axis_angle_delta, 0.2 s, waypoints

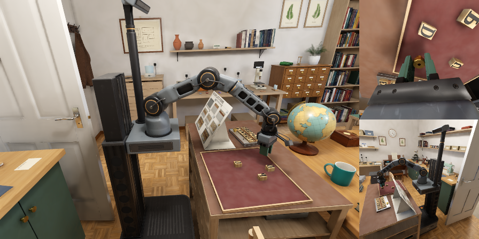R 604 -186 83, 1 -1 -100, -80 -60 0, 26. Base. Camera 153 -907 574, 3 93 -38, 100 -5 -3

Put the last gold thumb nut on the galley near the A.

position: -0.4 6.1 0.0; rotation: 0.92 0.35 0.15 0.3; gripper: 1.5
